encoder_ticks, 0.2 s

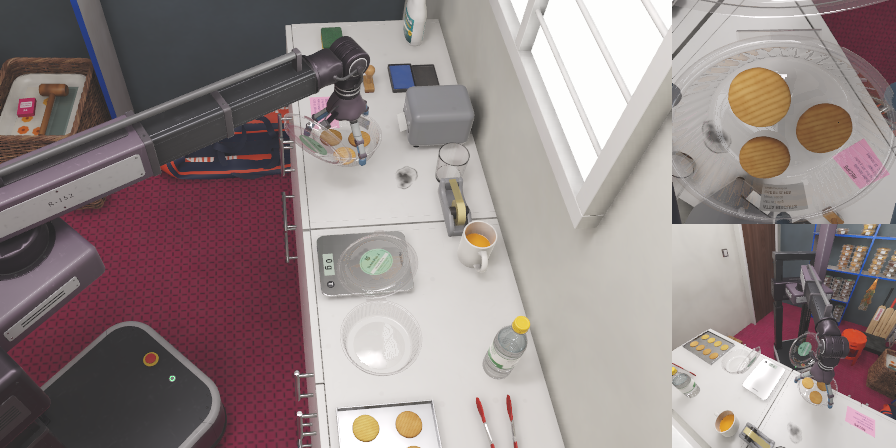R joints 17 143 181 0 -90 -83, 780 -230 158, 1 -1 -100, 41 91 0, 142, tips 0 -93 139, 80 45 140, -80 46 139. Torso joints 775. Camera -102 -875 1337, 46 34 -82, 63 -77 3
2246,143,181,2046,1029,1103,142,0,-93,139,80,45,140,-80,46,139,775

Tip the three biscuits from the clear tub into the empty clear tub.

2246,143,181,2046,1029,1103,142,0,-82,144,64,37,147,-64,37,147,803
